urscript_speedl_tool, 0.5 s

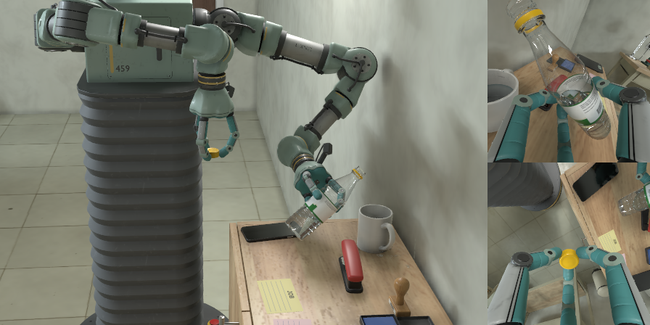R -64 554 1424, 0 100 0, 60 0 -80, 26, tips 0 -21 145, 18 11 146, -19 10 145. L 203 693 1442, 26 21 -94, -56 -76 -32, 44, tips 0 47 147, 10 -19 142, -11 -20 142. Camera 815, 0 38 93, 100 -1 0

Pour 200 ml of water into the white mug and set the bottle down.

speedl(in_tool([0.000, 0.000, 0.000, 0.00, 0.00, 0.00]), a=5) # right
rq_move(235) # right
set_thumb([0.000, 0.000, 0.000]) # right
set_index([0.000, 0.000, 0.000]) # right
set_middle([0.000, 0.000, 0.000]) # right
speedl(in_tool([-0.021, 0.035, -0.001, 0.07, 0.12, 0.66]), a=5) # left
rq_move(202) # left
set_thumb([0.000, -0.003, -0.001]) # left
set_index([-0.004, 0.002, -0.001]) # left
set_middle([0.005, 0.002, -0.002]) # left
